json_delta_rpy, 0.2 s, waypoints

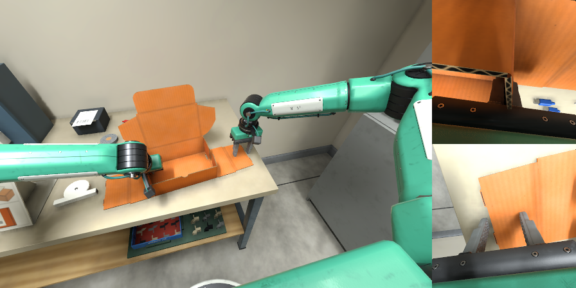R 591 -239 15, 0 8 -100, -9 99 8, 50. L 578 123 18, 51 2 -86, -4 100 -1, 2. Base. Camera 134 -20 528, 71 -17 -69, -23 -97 0

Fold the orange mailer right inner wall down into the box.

{"right": {"position": {"x": -1.3, "y": 1.4, "z": -2.3}, "rotation": {"roll": 0.0, "pitch": 0.1, "yaw": 0.5}}, "left": {"position": {"x": -1.3, "y": -0.7, "z": -7.9}, "rotation": {"roll": 0.5, "pitch": -1.1, "yaw": -0.2}, "grip": 0.00}, "base": {"forward": -0.1, "left": 0.0, "turn_left": 0.0}}
